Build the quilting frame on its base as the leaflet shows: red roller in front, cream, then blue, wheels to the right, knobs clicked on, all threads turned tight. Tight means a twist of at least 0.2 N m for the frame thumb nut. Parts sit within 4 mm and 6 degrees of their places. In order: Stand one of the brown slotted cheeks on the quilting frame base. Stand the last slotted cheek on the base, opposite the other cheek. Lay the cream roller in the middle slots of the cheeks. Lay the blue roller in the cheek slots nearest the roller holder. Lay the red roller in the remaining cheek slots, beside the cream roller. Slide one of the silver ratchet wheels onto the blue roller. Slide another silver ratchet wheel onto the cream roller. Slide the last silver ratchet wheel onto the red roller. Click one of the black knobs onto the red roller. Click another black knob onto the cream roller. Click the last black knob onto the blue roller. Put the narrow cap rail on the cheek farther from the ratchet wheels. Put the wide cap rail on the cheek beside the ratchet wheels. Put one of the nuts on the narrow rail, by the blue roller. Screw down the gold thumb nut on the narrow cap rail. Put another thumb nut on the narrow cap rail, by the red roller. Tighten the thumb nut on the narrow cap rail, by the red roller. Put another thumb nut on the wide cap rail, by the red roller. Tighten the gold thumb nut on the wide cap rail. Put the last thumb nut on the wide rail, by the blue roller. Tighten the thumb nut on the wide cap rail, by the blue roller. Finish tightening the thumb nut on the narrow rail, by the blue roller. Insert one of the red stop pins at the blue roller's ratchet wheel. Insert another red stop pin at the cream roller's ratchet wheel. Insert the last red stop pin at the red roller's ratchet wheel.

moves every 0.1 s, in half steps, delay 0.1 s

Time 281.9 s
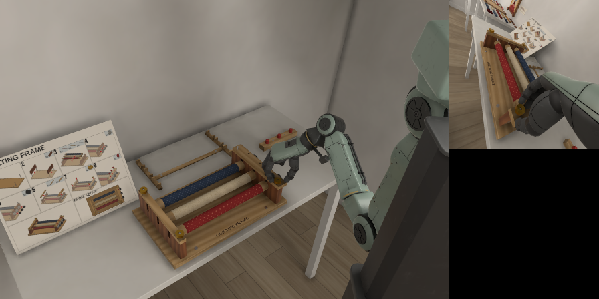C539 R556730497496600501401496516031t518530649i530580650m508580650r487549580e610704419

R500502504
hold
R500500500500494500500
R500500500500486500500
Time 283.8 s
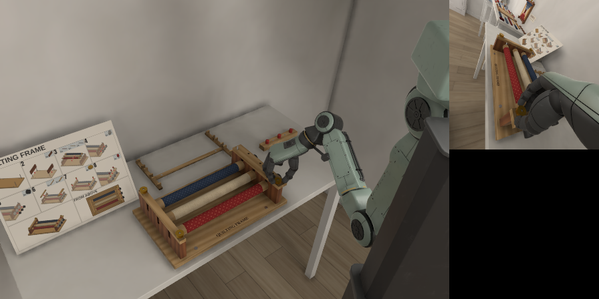C539 R556730497496600500400496504022t520533649i531575650m508573651r487549580e609703423

Rt504536486i497484494m499484492
R500502500500504500500t504535484i497482493m499483491r500500496
R500500500500516500500t503530488i498484494m499485493r500500497
R498500500500530502500t502527490m500486494r500500497
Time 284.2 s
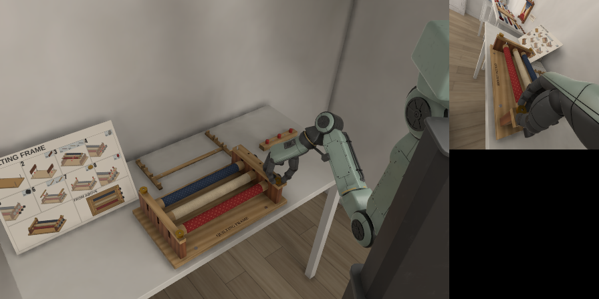C539 R556730497496600500400496505014t520540648i531574649m507571649r487549576e609703423

R498500500500536502500t503526490i497485495m500487494r500500497
R498500500500536500500t504528489r500501497
R500500500500536500500t506527490r500501497
R500500502502538500500t507528489m499485493r500501497
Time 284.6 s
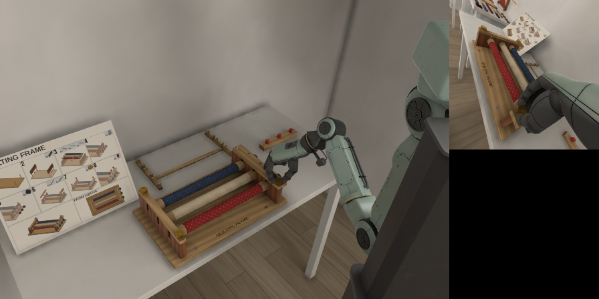C539 R556730497496600501404496529014t516539647i531573649m508571649r487549572e611704415

R500500502502538500500t509532487i497484494m499483492r500501497
R500500502500538500500t510535485i497483493m498482491
R500500502500536500500r500501498
R500500502502536500500r500501499
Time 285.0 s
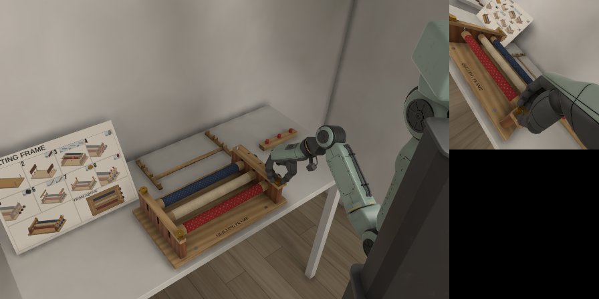C539 R556730497496600502416496555013t516540647i532572649m508572649r487550568e613704408

R500500502502538500500t511535485
R500500502500538500500
R500500502500538500500
R500500502500538500500t513535485i495484494m501483492
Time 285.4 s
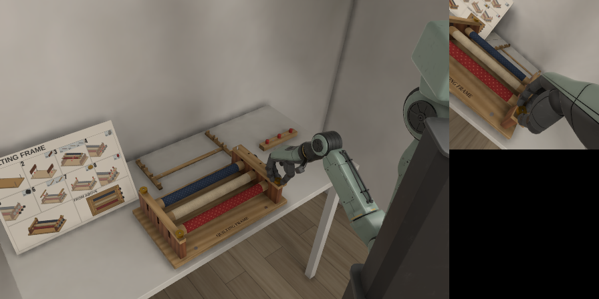C539 R556730497497600503437496578012t515540647i532571649m506571649r487551567e617703402

R500500502502538500500
R500500502502538500500
R502500502500538500500t515536484i496483493
R500500500498538500500
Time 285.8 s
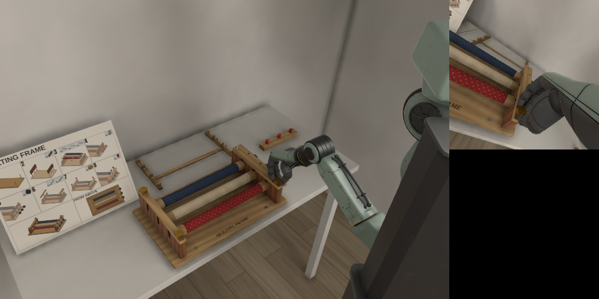C539 R556730497498600504458495591013t514540647i531572649m508571649r487551567e619703402

R496500498500538498500t515536484i497480492m499488494
R494500498500534498500
R494500500500522500500
hold
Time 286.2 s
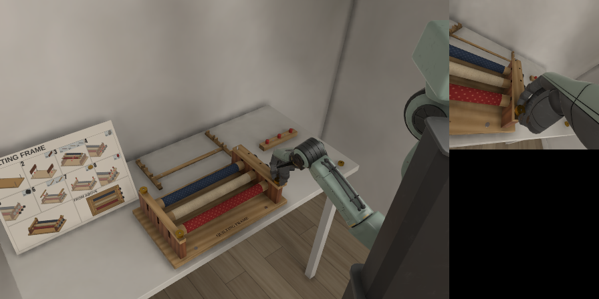C539 R557730497499600505486495599009t513542647i532573649m507566647r487551567e619704404

Rt519534484i495480491m500490495
hold
Rt515526490i496484494m500492496
Rt505509498i499494499m500497499
Rt500499500i501500500m499500500
Ri500501500m500501500
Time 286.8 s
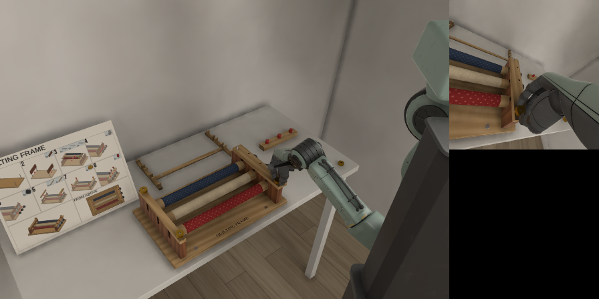C539 R556730497499600505488495599010t512540647i532573650m507566648r487551567e619704404

Rt501500500
R496500498t502500500i500502500m500501500
Rt502499500i500504500m500503500
Rt505494500i500507500m500510500r500499504
Rt507491501i499508500m501515501r500497507
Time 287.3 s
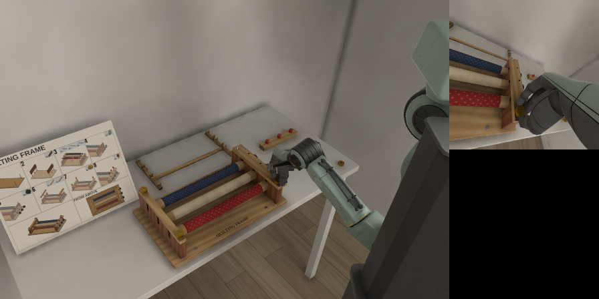C539 R556730497499600505488495599016t512537647i533576649m507569648r487551567e618704405

Rt509491501i499505500m501514501r500498509
Rt505496501i499501500m501506501r500499507
Rt502500501m501500501r500500505
Rr500500503
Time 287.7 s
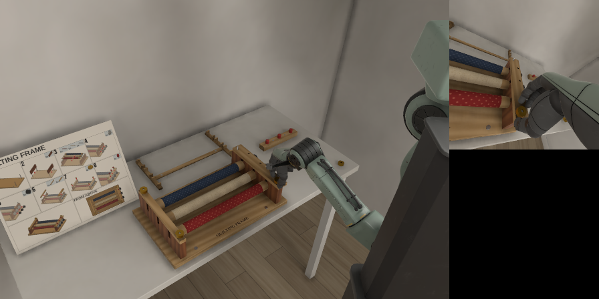C539 R556730497499600505488495599035t520529648i532582649m508584649r487549576e618704405

Rt499502500
Rr500500501
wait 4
R500500498
hold
hold
hold
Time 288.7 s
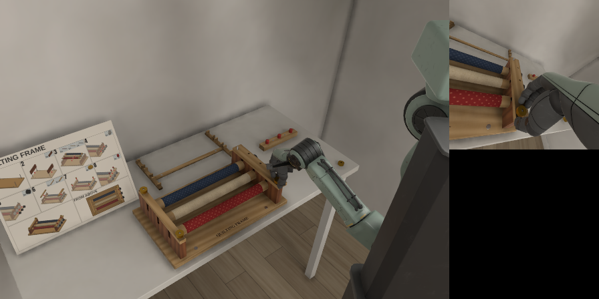C539 R556730497499600504488495599032t519531648i531581649m508582650r487549579e619704405

R500500500500478500500
R500500500500454500500
R502498500500446500500
R502498502500446500500
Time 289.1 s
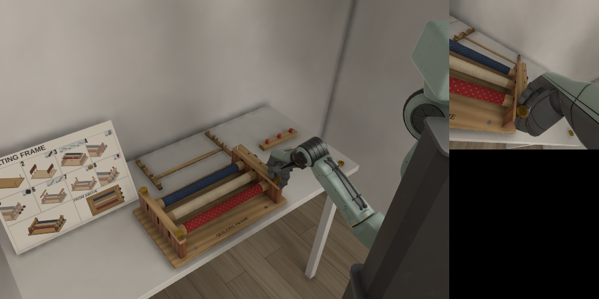C539 R556730497499600504461496592032t519531648i531581649m508582650r487549579e619703402

R502500502500448502500
R500500502500448502500
R500500502500448500500
R502500502500448500500
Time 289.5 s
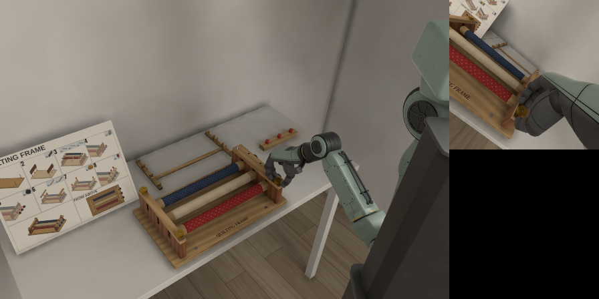C539 R556730497497600503431495573032t519531648i531581649m508582650r487549579e617704403

R502500502500448500500
R502498502500450500500
R500500500498470500500
R500500500498490500500
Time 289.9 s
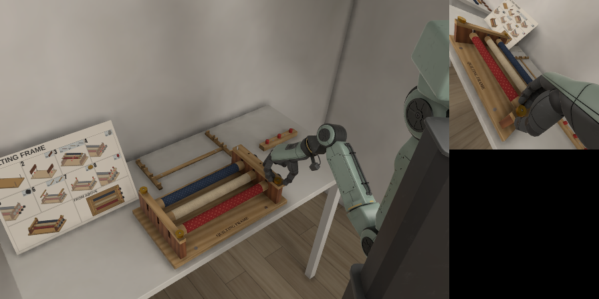C539 R556730497496600502409495542032t519531648i531581649m508582650r487549579e612704411

hold
hold
R500500500500506500500
R500502500500512500500
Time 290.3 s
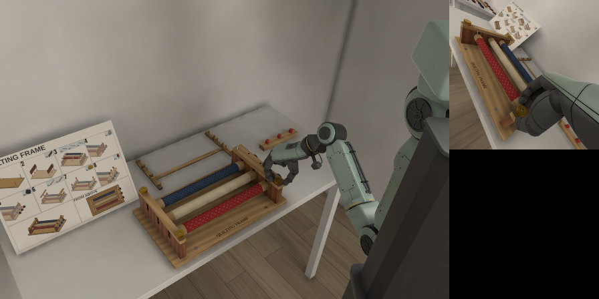C539 R556730497496600502409495541032t519531648i531581649m508582650r487549579e612704411

R500502498500516500500
R500500498500518500500
R500500498500516500500
R500500498500514500500
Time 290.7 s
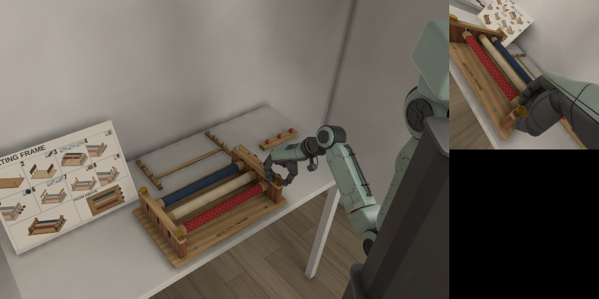C539 R556730497496600502415495552032t519531648i531581649m508582650r487549579e613704408

hold
hold
Rt500501500m500498500
Rt500504500i499497500m500495500
hold
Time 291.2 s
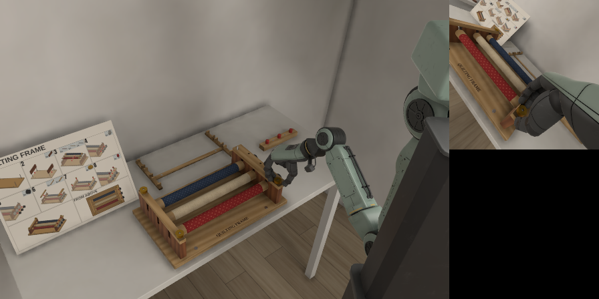C539 R556730497496600502417495556031t519531648i531581649m508581650r487549579e614704407

Rt500504500i500496500m500495500
Rt500504500i500497500m500495500
Ri500497500m500498500
Rt500503500i500496500m500500499
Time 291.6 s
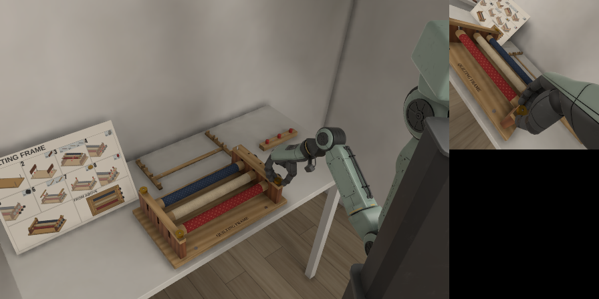C539 R556730497496600502417495556022t520536648i531577649m509576650r487549579e614704407

Rt500499500m500501499
Ri500496500
Rt500507498i499498499m499495499
Rt502522493i498491497m499489496r500500497
Rt503530489i498487495m499485494
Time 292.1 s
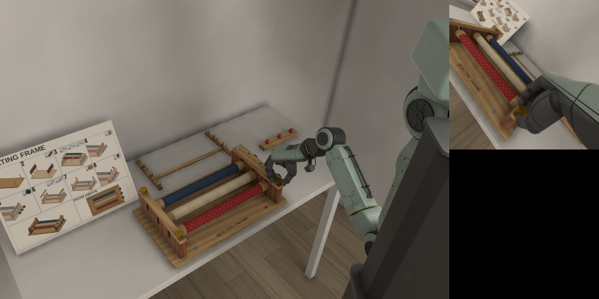C539 R556730497496600502417495556019t520537648i531574650m508576650r487549579e614704407

R500498500500504500500t503526491i498488496m499487495r500500496
R500498502500516500500r500500497
R500498500500528500500r500500497
R500498500500532500500t503529489i498486495m500488495r500500497
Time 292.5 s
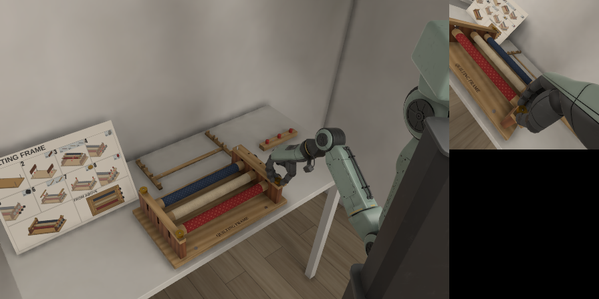C539 R556730497496600502422496563014t519540648i531573649m507573649r487549575e615704405

R500498502502534500500t504530488i497485495m500486494r500501497
R500498502502534500500t505527489i498487495m500487494r500501497
R500498502500534500500t507528489r500501497
R502498502500536500500t509532487i497486495m500485493r500501497
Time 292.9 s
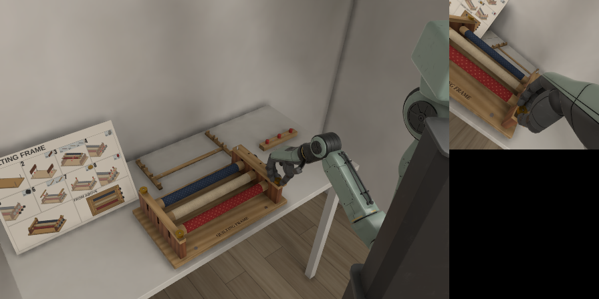C539 R556730496497600503440496580013t515541647i531572649m507574649r487550571e618703402

R502498504502536500500t511535484i496485494m500482491r500501497
R502498504502536500500
R504498504500536500500t514535484r500501499
R504498504500536500500
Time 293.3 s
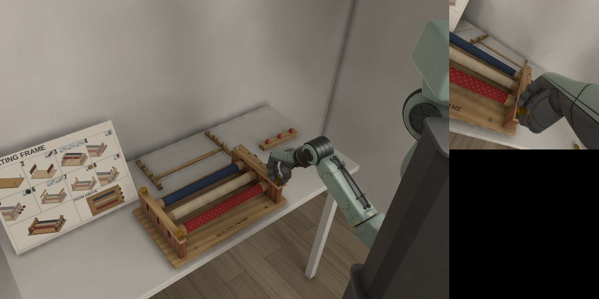C539 R555730496498600504463495593012t512542647i532570649m509575650r487551568e619703402

R504498504500534498500
R504498504500522498500t517535484m498480490
R506498504500510500500
Rt519535484
